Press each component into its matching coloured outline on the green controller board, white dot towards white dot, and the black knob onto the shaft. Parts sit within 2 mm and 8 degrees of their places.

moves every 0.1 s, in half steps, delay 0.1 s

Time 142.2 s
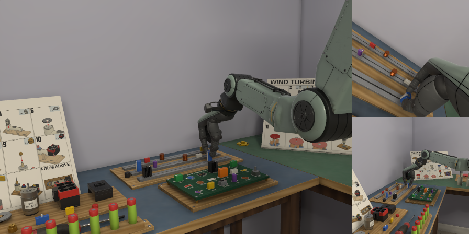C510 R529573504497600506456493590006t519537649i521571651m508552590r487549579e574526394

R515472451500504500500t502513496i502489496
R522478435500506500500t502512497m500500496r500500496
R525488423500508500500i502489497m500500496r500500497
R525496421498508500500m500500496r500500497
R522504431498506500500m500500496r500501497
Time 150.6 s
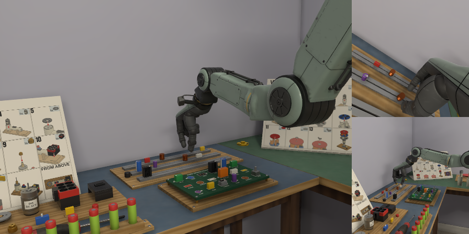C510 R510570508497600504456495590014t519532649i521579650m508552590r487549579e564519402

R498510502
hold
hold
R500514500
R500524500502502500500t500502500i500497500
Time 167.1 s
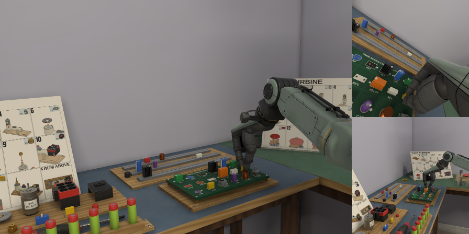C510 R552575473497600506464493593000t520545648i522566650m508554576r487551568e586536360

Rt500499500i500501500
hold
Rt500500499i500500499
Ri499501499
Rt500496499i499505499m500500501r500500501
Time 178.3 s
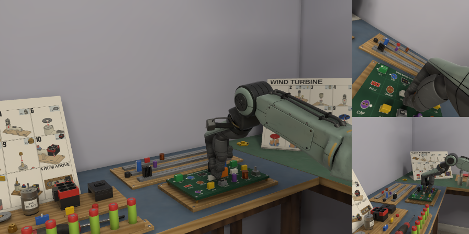C510 R529574455493599511469487594000t519544650i523559649m508552588r487549578e588537349

hold
Rm500500501
hold
R500536494
R500526494t500503498
R500516496i500505501
R498504498t500504499i500503501
R498490500t500505499i500502500m500500499
R492482506t500502499i500504500
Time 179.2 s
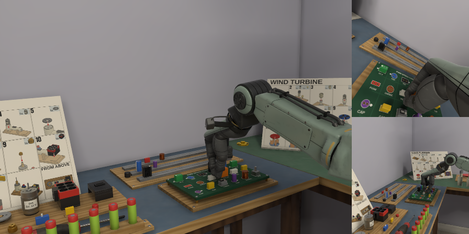C510 R529573455494599509469490594000t519545649i523561650m508552589r487549579e588537349

R483478515t500495499i499511501m499500500
R470484530t500491500i497519502m500500501r500500501
R455488545500498500500t500491500i498514500
R440492559i499506499m500500501
R434494564500496500500
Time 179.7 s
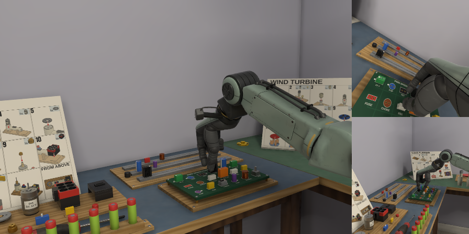C510 R523569461495600508468491594007t519538648i521576651m508552589r487549579e583536358

R430496568t501500500
R430498570502496500500
R430500570502496500500t500501500
R430502570500496500500
R430504570502496500500
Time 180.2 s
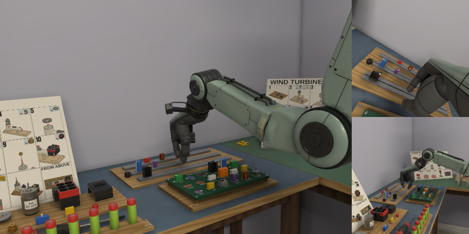C510 R504568480496600508465491593009t519536648i521576650m508552590r487549580e568531379

R430506570
R432508566502496502500
R436506562
R444508557502498500500
R451510549502498500500
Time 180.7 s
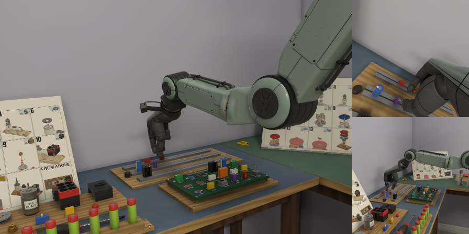C510 R487570497496600507461492592008t519537648i521576650m508552590r487549580e553517398

R466514534t500501500
R483514519
R494512508
R498504502
hold
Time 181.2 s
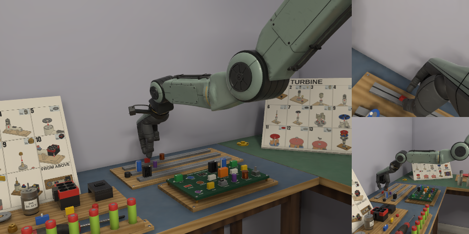C510 R477573507496600508460491591008t519538648i521576650m508552590r487549580e545507408

hold
R500510500
R500518500500500502500i499499500
R500520500t500503500i500496500
R502516500
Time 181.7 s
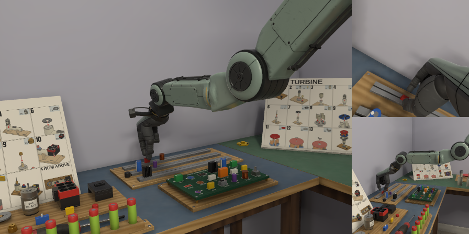C510 R477575507495600508461491591007t519538648i521576650m508552590r487549580e545507408

R500508500t500503500i501496500
Rt500503500i500496500
R500500500i500496500
Rt500503500i500495500
R500492500t500503501i501495500
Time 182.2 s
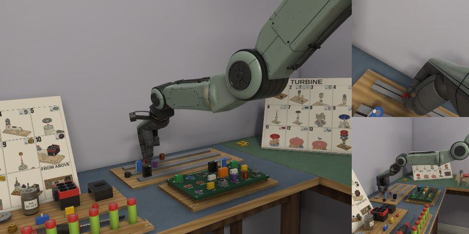C510 R477577507495600508461491591000t520542648i521570651m508552590r487549580e545507408

R502484498i501495500
R509474487t500502499i501496498m500500499
R516466471t501507497i501492497m500500497r500500497
R523468455t501512495i502488495m500500496
R529476444t501512496m500500496r500500496
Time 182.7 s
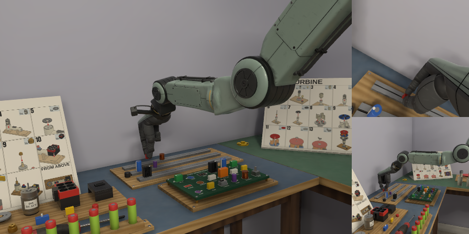C510 R478573505495600508461490591000t520543649i522566651m508552589r487549580e548512404

R534482438t501512496i502487496m500500496r500500497
R538484428m500500496r500500497
R543486420m500500496r500500497
R549490413
R552492409m500500496r500501497
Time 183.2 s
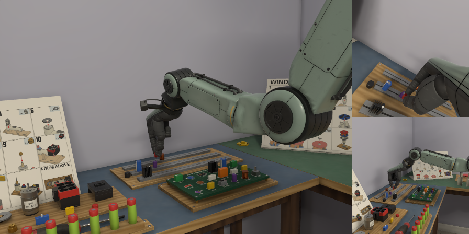C510 R488566485494599509461490591000t519544648i522565651m508552582r487549573e559525387

R552498407
R550502407m500500497r500501497
R550506409t502512496m500501498r500501497
R549512411
R543520422
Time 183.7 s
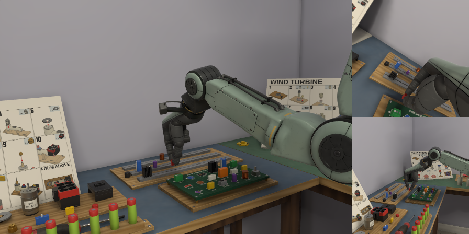C510 R502566460494599509461490591000t520544648i522565651m508553577r487550569e574535366

R534526440
R520528465
R509526487
R502516496
hold
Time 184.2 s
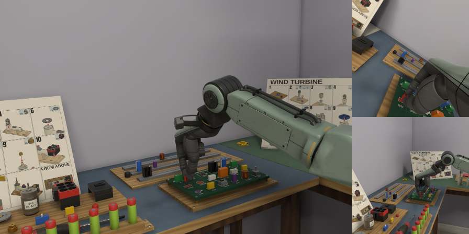C510 R510571447494599508461490591000t520544648i522565650m508554577r487551568e585537353

hold
R498500500
R498502502502502502500
R500504502
R500506500
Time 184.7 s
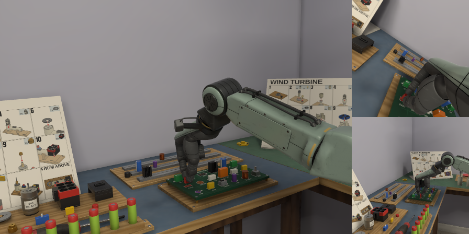C510 R510572447494599509461490592000t520544648i522565650m508554577r487551568e585537353

R500506500
R500506500
R500508500
R500506500
R500504500
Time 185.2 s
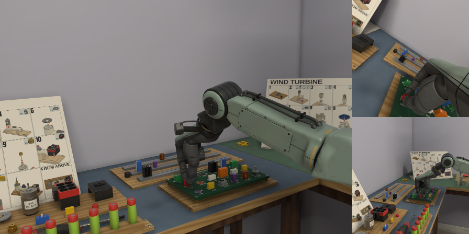C510 R510574447494599509462489592000t520544648i522565650m508554577r487551568e585537353

hold
hold
R500502500502506500500t504523491i504478490m500500501r500500501
R500502500502510500500t505536483i507465481
R500508500t506542479i507460476
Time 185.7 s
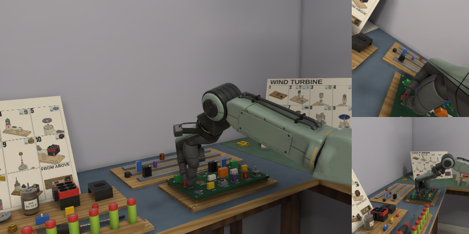C510 R510575447494599510464489593000t520544648i524564650m508554577r487551568e585537352

R500514500t507542479m500500499r500501499
R500522500t508542478i508460476
R502530500t508541479
R502532502t507541479i508459475
R502536502
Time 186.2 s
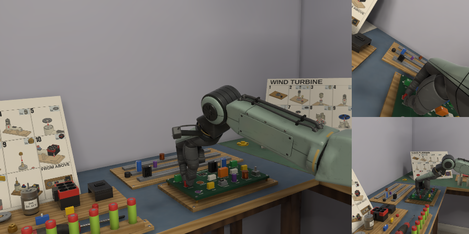C510 R510575447493599511466487593000t518545648i522564650m508554576r487552568e585537352

hold
hold
R500526502
R500514502
R502506502
R502500502
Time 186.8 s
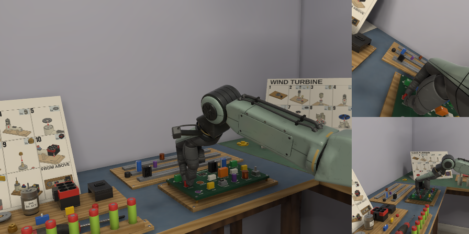C510 R510575447493599511466488593000t518545648i523564650m508554576r487552568e585537352

R502500502
hold
hold
R500500502t503522492i503478490
Rt499500500i500499500
R498500500t499500500i499501500
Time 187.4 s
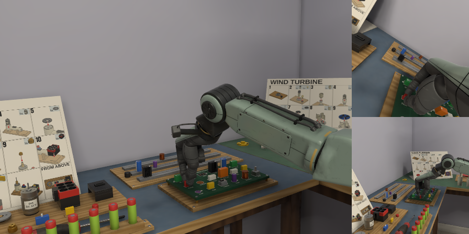C510 R510575447494599510466489593000t519545648i524564650m508554576r487552568e585537352

Rt499500500
Rt500500499i499500499
Rt500500499i499500499
Rt501496499i499505499m500500501r500500501
Rt501495500i498508499m500499506r500498505
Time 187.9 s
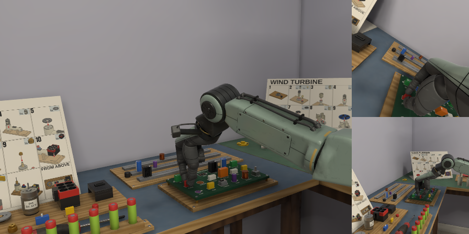C510 R510575447494599510466489593000t518542648i523567650m508554576r487552568e585537352

Ri498507500m500499505r500497508
Rt501499501i499503501m500499509r500497508
Rt501501501i500500501r500499506
Rm500500506r500500504
hold
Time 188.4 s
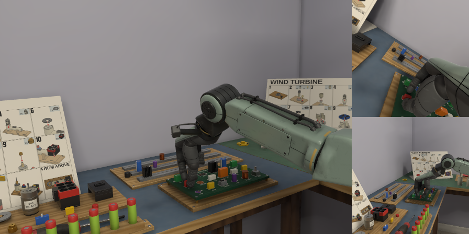C510 R510575447494599510466488593006t519538648i521574650m508552586r487548577e585537352

hold
R500496500
R500488500m500500501
R498474502
R494460506
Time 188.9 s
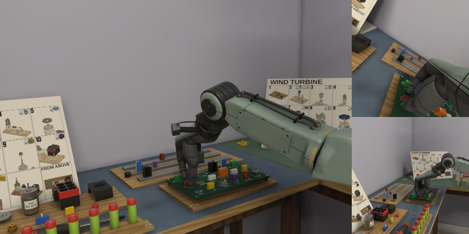C510 R510574447494599510466489593005t519539649i521574650m508552589r487549579e585537352

R479454519498500500500t500497500i499503500
R458454540498498498500t500495500i499505500
R441468555498494498500
R430484564496492498500
R428500566496492498500
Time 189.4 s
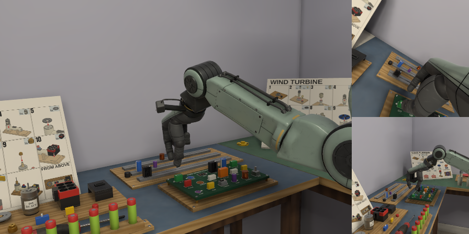C510 R499563456495600508463490592012t519534649i520578650m508552590r487549579e575535363

R428512566498492498500
R434520558498492498500
R445524549
R462526536
R479524519502498502500
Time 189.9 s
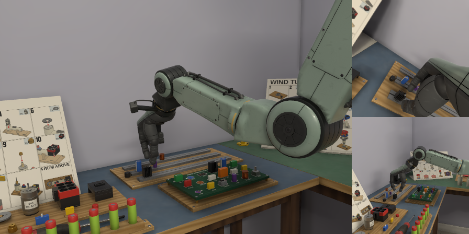C510 R483566471497600505457494590012t519534649i520578650m508552590r487549579e559528381

R492516506
R500506502
hold
hold
hold
R500514500
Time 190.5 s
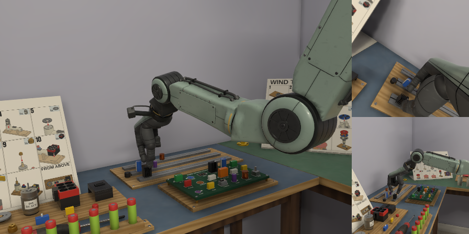C510 R480570474496600506456493590012t519534649i520578650m508552590r487549579e557526383

R500524500t500502500i500497500
R500524500t500506500i501494500
R500518500i501494500
Rt500505500i501494500
R500502498t500504500i500494500
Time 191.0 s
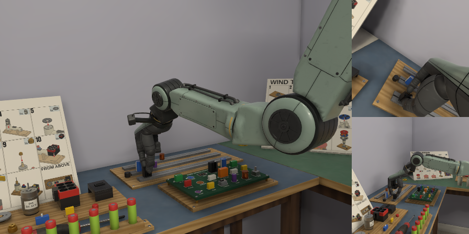C510 R480575474496600506456493590005t519539649i521573650m508552590r487549579e557527382

Rt500502499i500497499
R500500500t501507498i501493497m500500497r500500498
R500494500t501512496i502489495m500499496r500500496
R502484500t501513496i502488496m500500496
R514474497m500500496r500500497
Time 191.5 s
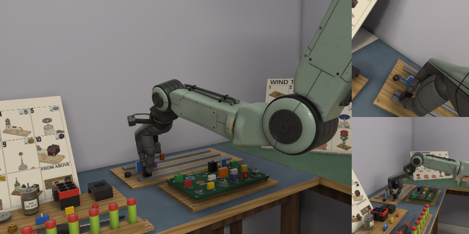C510 R480574474496600506456493590002t519540649i521570650m508552587r487549577e558527382

R532470494m500500496r500500497
R557472491i502488496m500500496r500500497
R575476488m500500496r500501497
R587482487m500500496r500501497
R593488484
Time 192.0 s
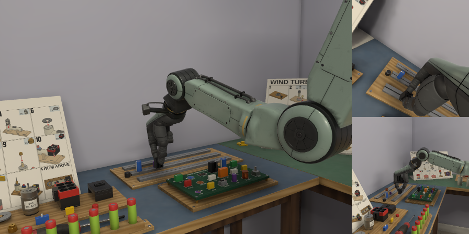C510 R492567472496600506457493590001t519541648i521570650m508552581r487549572e564530378

R595494484m500501497r500501497
R591500485
R577510489
R561518490m500501499r500501499
R536520494
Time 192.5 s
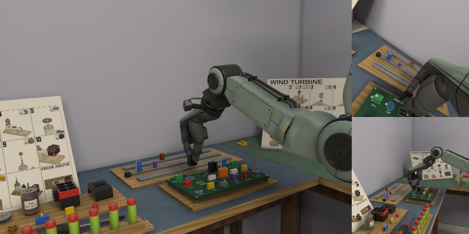C510 R516566468496600506456492590002t519541648i521570650m508553577r487550568e577535368

R514518499
R502512500
hold
R500500500
hold
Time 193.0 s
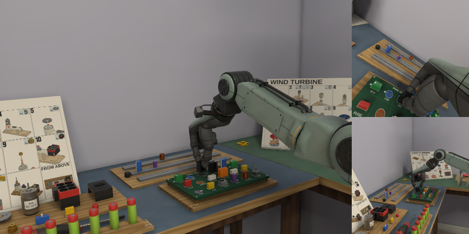C510 R521570467496600506456493590002t519541648i521570650m508554576r487551568e580535365

hold
R500504500498502498500
R500506502496502496500
R500506502
R500506500
R500508500
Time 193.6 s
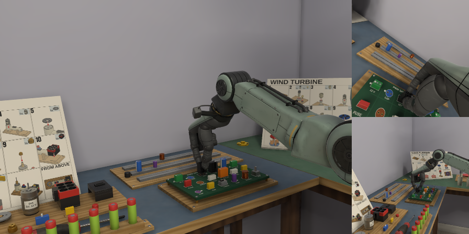C510 R521571467498600504457495590002t519541648i521570650m508554576r487551568e579535366

R500506500
hold
hold
R500502500t503522492i504478491m500499501r500500501
Rt505536484i507465483
R500508500t506541480i508460478
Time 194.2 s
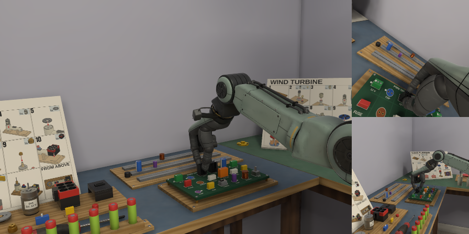C510 R521572467498600504457495590002t519541648i522570650m508554576r487551568e579535366

R500514500i508460478m500501499r500500499
R500520498
R500528500t507541480
R500534500
R500536500
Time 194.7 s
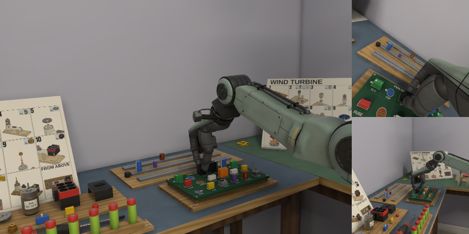C510 R521573467498600505457494590001t519542648i522570650m508554576r486551568e579535365

hold
R500534500
R500524500
R500514500
R500506500
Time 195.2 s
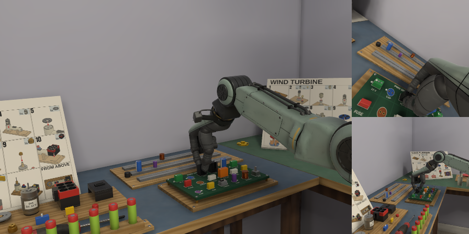C510 R521573467497600505457494590001t519542648i522570650m508554576r487551567e579535365

R500500500
R500498500
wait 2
Rt503522492i504478491
Rt500501500i500499500
R500500500t500499500i499500500
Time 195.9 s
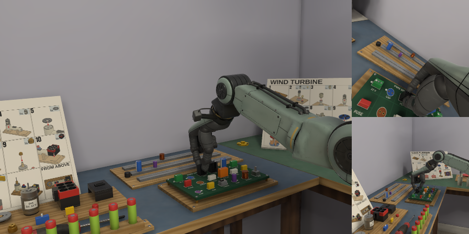C510 R521573467498600504457495590001t519542648i522570650m508554576r487551567e579535365

Ri499500500
Rt500500499i500500499
Ri500501499
Rt500496499i499505499m500500501r500500501
Rt500495500i499506500m500501504r500498506
